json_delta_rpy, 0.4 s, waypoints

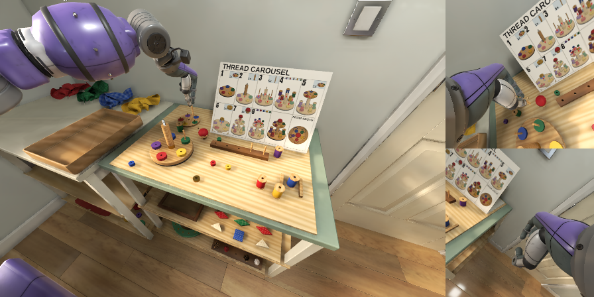R 534 -345 231, 0 0 -100, 99 17 0, 12, tips 17 28 106, 18 66 108, 6 43 74, -10 40 66. L 623 299 199, 0 0 -100, -100 0 0, 0, tips 15 -35 125, 17 -52 126, 6 -44 71, -10 -40 63. Base. Head 20 43. Camera 191 28 436, 69 24 -68, 33 -94 0

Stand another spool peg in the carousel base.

{"right": {"position": {"x": -0.1, "y": 0.0, "z": 0.2}, "thumb": {"thumb_x": -0.1, "thumb_y": -0.2, "thumb_z": 0.0}, "index": {"index_x": -0.8, "index_y": 0.1, "index_z": -0.1}, "middle": {"middle_x": 0.0, "middle_y": 0.1, "middle_z": 0.2}, "ring": {"ring_x": 0.0, "ring_y": 0.0, "ring_z": 0.1}}, "left": {"position": {"x": -77.1, "y": 108.2, "z": -32.3}, "rotation": {"roll": 0.1, "pitch": 0.1, "yaw": 0.1}, "thumb": {"thumb_x": 0.8, "thumb_y": -5.2, "thumb_z": -1.4}, "index": {"index_x": 0.0, "index_y": 0.0, "index_z": -0.7}, "middle": {"middle_x": 0.0, "middle_y": 0.0, "middle_z": 0.5}, "ring": {"ring_x": 0.0, "ring_y": 0.0, "ring_z": 0.5}}, "base": {"forward": 0.0, "left": 0.1, "turn_left": 0.0}}
